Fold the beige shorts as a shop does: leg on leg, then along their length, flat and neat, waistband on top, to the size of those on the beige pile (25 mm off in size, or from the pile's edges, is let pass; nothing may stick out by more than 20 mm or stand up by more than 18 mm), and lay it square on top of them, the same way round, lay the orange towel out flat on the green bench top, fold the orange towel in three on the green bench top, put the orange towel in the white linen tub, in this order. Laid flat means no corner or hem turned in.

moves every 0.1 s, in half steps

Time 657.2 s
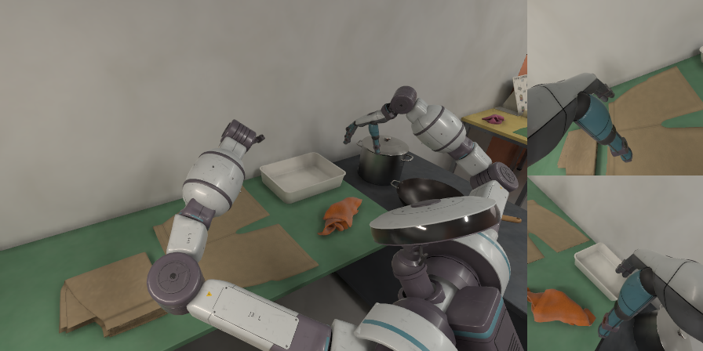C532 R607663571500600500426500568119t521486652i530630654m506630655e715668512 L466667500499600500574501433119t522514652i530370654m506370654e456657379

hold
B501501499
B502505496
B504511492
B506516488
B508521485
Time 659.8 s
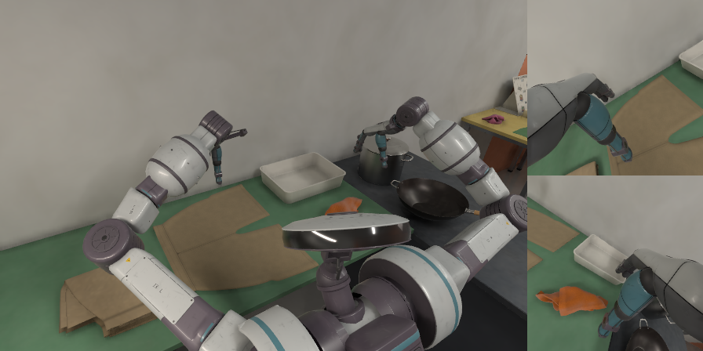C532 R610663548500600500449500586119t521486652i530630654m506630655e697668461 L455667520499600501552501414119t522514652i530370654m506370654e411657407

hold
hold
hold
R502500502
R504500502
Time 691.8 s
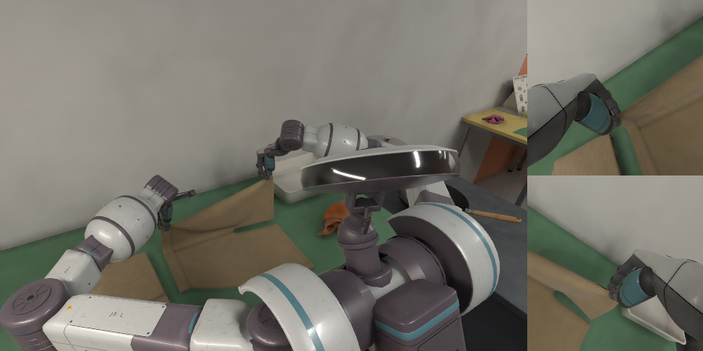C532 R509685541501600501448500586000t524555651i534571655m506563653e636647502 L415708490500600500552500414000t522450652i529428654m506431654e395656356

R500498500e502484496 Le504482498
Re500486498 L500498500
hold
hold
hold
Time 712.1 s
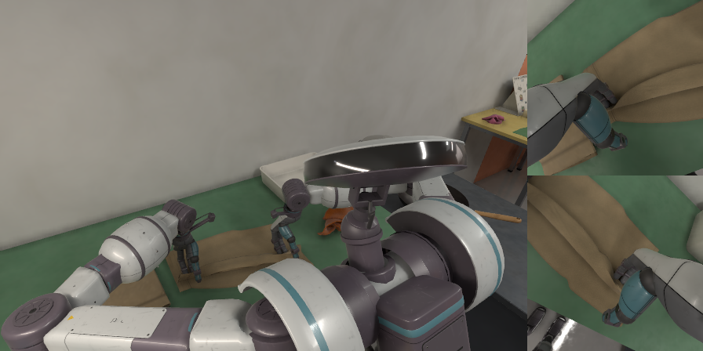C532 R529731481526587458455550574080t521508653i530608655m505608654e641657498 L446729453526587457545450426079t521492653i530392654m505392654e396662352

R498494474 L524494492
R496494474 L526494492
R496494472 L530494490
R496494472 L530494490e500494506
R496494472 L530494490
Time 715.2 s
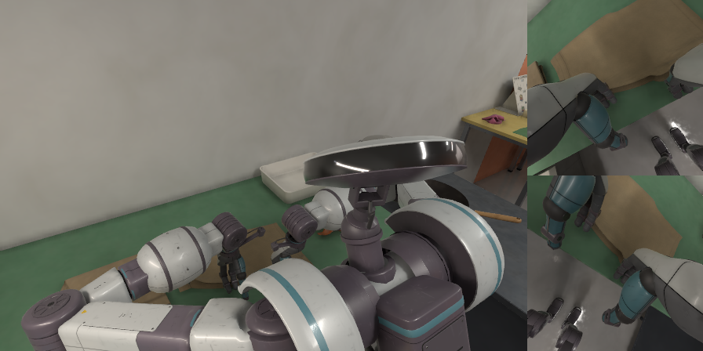C532 R528729442526587458455550574080t521508653i530608655m505608654e628664500 L485728436526587457545450426079t521492653i530392654m505392654e399667359

R498482510504492504500t500503500 L476478504506510502500
R496464520510484508500t500509500i500495500m500497500 L454458507514518504500t500497500i500503500
R494456524512480510500t500503500i500498500 L442448509518522506500
R492456524512480510500t500504500i500497500m500498500 L440448509516524506500t501491500i500506500m500502500
R490460524510480510500t501513499i500491499m500494499 L442452511516524504500t500498500i500503500m500503500
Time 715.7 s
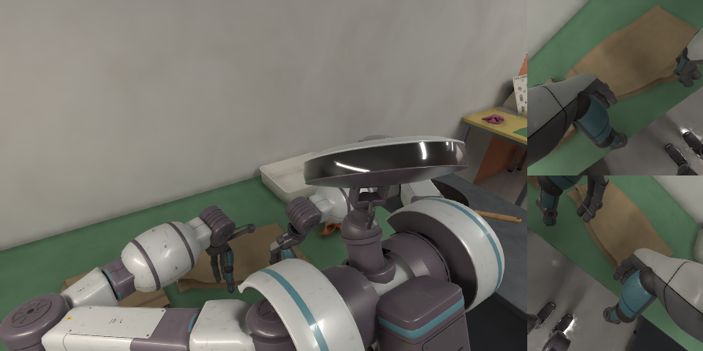C532 R527721447525591468443541571071t521513653i530605655m506605654e631659500 L474718438516592464534460415073t521488653i530396654m505394654e396660350

R488464526510478510500t500502500i500497500m500497500e514470502 L444456515516524504500t500496500i500504500m500502500e487464448
R486470526512478510500t500501500m500499500e514472502 L448464515516522504500t500487499i500510500m500506499e489468450
R486472526512480510500t500504500i500496500m500497500 L448468517516522506500t500498500i500503500m500503500
R486482526512480510500t500499500i500498500m500499500 L452478517518522506500t500499500i500501500m500505500
R482488528510478510500i500499500m500500501 L456486519516524504500i500498500
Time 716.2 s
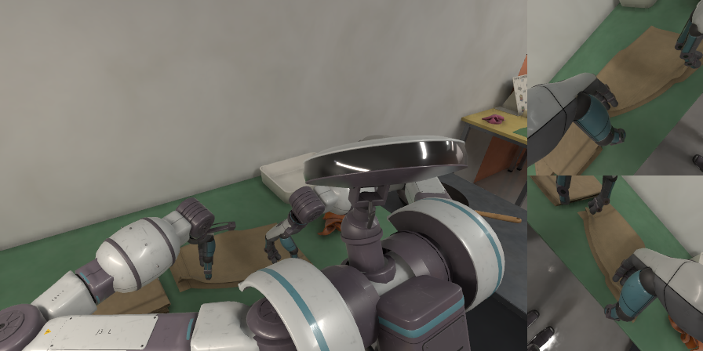C532 R523714454522596482427528562058t522521653i530598654m506600654e634653500 L459709442505597475516475405059t521481653i530403654m505400654e393653337

R476494528508476510500t500497500i500500501m500498500 L456494523514526500500
R470498528504472510500t500499500i500499500m500498500 L456498529510528498500
R460500523502470510500t500501500m500499500 L456502531508528498500m500501500
R450500521502470512500t500506500i500496499m500499500 L455502533508530498500t500499500i500501500
R440500517502470512500t500501500i501500500m500499500e478498508 L453502533508530496500
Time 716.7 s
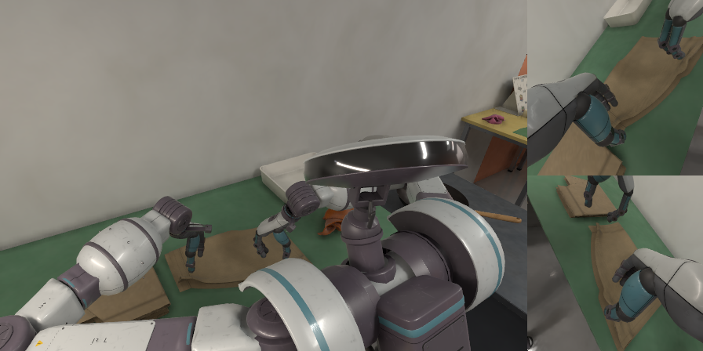C532 R513713461516598491411518542058t522519653i530597654m506599654e635653500 L448708450500599484491484402059t521482653i530402654m506402654e393652331

R434500515502468510500i501500500 L453502535508528496500e498492498
R426500513502468510500i500501500m500498500 L453502535508528496500e500496506
R424500511502470510500 L455502537508530498500e500502510
R422502507502470510500 L457506537508530498500m500501500
R420500505502470512500i500499500m500499500 L459504535508528498500t500499500i500501500
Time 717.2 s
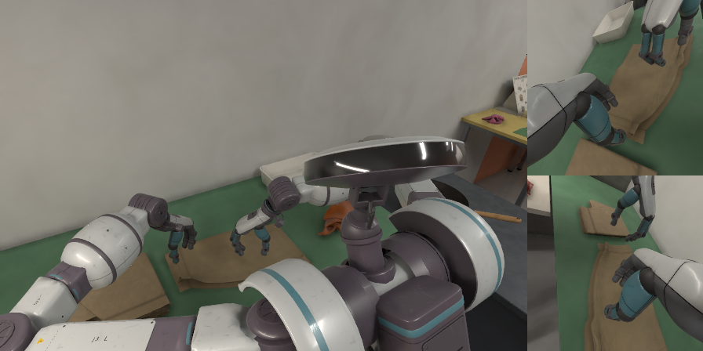C532 R496713465510599497402511518057t521519653i530597654m506597654e622653503 L437709459499599490467490406058t521481653i530403654m506402654e393652333

R422500503502470512500t500501500 L463504533506528496500t500497500i500502500
R424500501502470510500m500499500 L465504533508530498500t500499500i500501500m500501500
R430500499502468510500t500504500i500498500 L470504532508530498500t500497500i500501500
R434500499502470510500t500501500i500500501e450500503 L474504530508530498500t500501500
R436502497502476508500i500500501e446500501 L478504526506530498500t500501500
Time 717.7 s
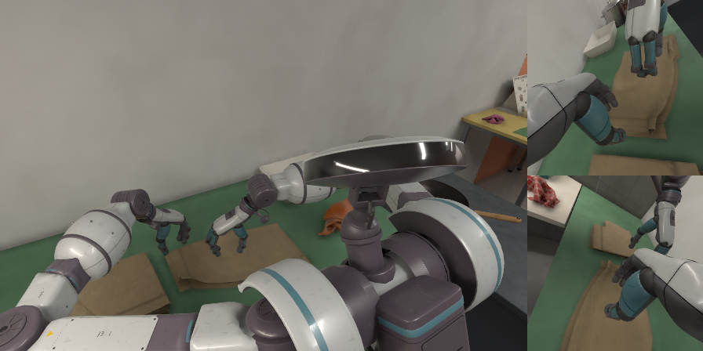C532 R474713465501600500401501487053t522522653i530595655m506596654e608655505 L427710468499600497441497420054t521479653i530404654m506404654e394656340

R436504495500482504500i500501500e440500501 L482508524506528498500t500501500
R434512491500484502500t500499500 L486512522504522498500
R432518489500484500500 L490516522502518500500
R430520487500484500500 L496520524500516500500
R430522487500484502500 L500528524500516500500e507508538
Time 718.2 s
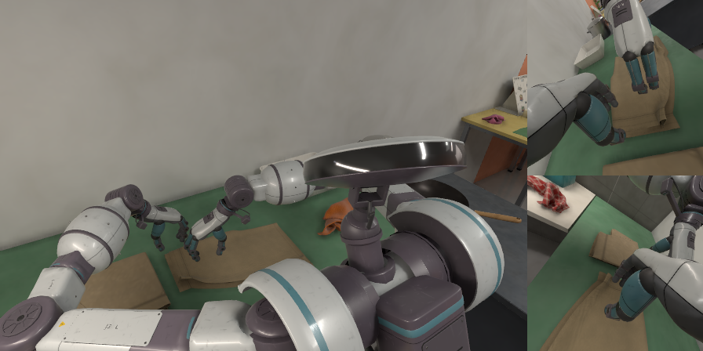C532 R456716463500600500404500471055t521521653i530596655m506596654e589656504 L424713475500600500425500433055t521480653i530404654m506404654e395660349

R434526487500486502500 L502536522500516500500
R440528487500486500500 L502536522500516502500
R448528489500484500500e442514485 L506540520500516500500
R454528489502484502500e452512485 L506538518500516500500
R468526493502484502500 L504536512500516500500
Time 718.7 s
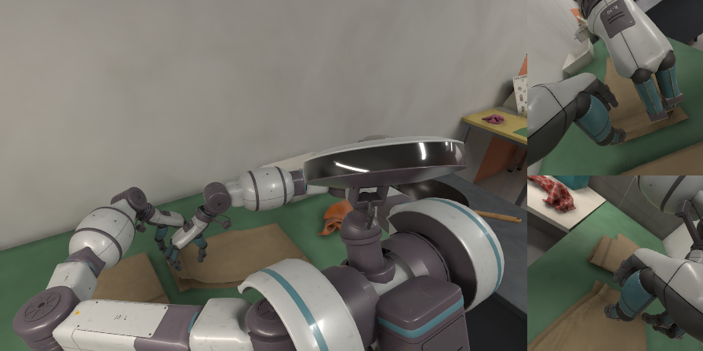C532 R441723460500600500409500458055t521521653i530596655m506596654e573661500 L425723480501600500416500445055t521480653i530404654m506404654e398664359

R478524494500486502500 L502530508500514502500
R490522498500492500500 L502526504500510502500
R496522498500496500500 L502520500500504500500
R500520500 L500520498
R500520498 L500520500
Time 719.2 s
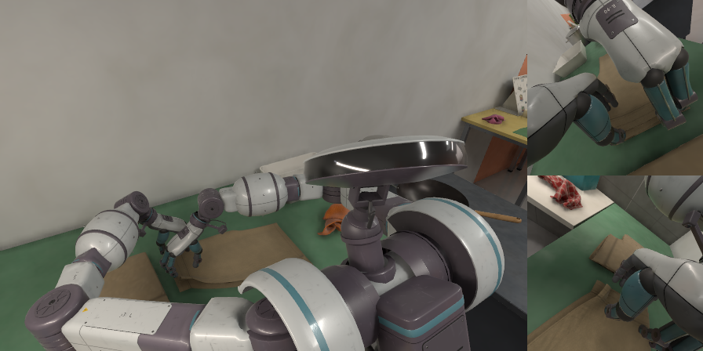C532 R438730459500600500413500451055t521521653i530596655m506596654e569665498 L425730481500600500413500451055t521480653i530404654m506404654e400667362

R498520496 L500520500
R500520496 L500518500
R502520496 L500516500
R502520494 L500516500
R504520492 L500516500
